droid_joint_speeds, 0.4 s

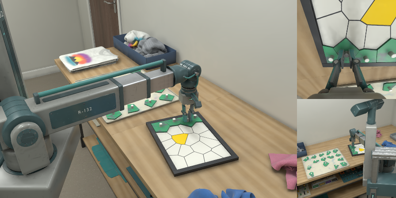R joints -35 89 93 93 0 -88 105, 581 368 36, 0 0 -100, -94 -34 0, 12. Torso joints 589. Base. Camera 452 -683 743, -3 87 -50, 100 2 -3

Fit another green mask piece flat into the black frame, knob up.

[0.00, 0.00, 0.000, 0.001, 0.00, 0.00, 0.00, 0.72, 0.000, 0.000, 0.000, 0.000]
